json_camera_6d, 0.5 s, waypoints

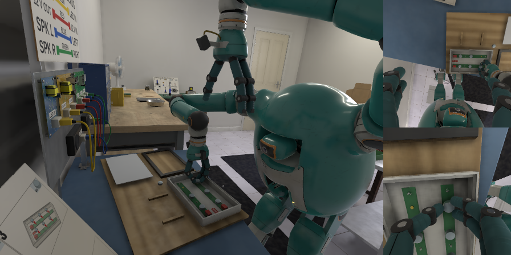R 21 199 782, -1 95 31, 86 -14 49, 11, tips 0 -14 146, 12 13 147, -12 15 147. L 75 -64 467, -7 96 28, -48 -28 83, 126, tips 0 75 145, 12 -74 147, -12 -74 147. Base. Camera 445, 7 -96 -28
{"right": {"position": [0.021, 0.199, 0.782], "rotation": [-0.506, -0.272, 0.819, 0.863, -0.143, 0.485], "gripper": 0.011, "thumb": [0.000, -0.014, 0.146], "index": [0.012, 0.013, 0.147], "middle": [-0.012, 0.015, 0.147]}, "left": {"position": [0.075, -0.064, 0.467], "rotation": [-0.873, 0.079, -0.481, -0.483, -0.275, 0.832], "gripper": 0.126, "thumb": [0.000, 0.075, 0.145], "index": [0.012, -0.074, 0.147], "middle": [-0.012, -0.074, 0.147]}, "base": [0.000, 0.000, 0.000]}

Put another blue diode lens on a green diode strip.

{"right": {"position": [0.021, 0.204, 0.783], "rotation": [-0.505, -0.271, 0.819, 0.863, -0.142, 0.485], "gripper": 0.011, "thumb": [0.000, -0.016, 0.146], "index": [0.012, 0.014, 0.147], "middle": [-0.012, 0.015, 0.147]}, "left": {"position": [0.075, -0.064, 0.467], "rotation": [-0.873, 0.079, -0.481, -0.483, -0.275, 0.831], "gripper": 0.126, "thumb": [0.000, 0.075, 0.145], "index": [0.012, -0.074, 0.147], "middle": [-0.012, -0.074, 0.147]}, "base": [0.000, 0.000, 0.000]}
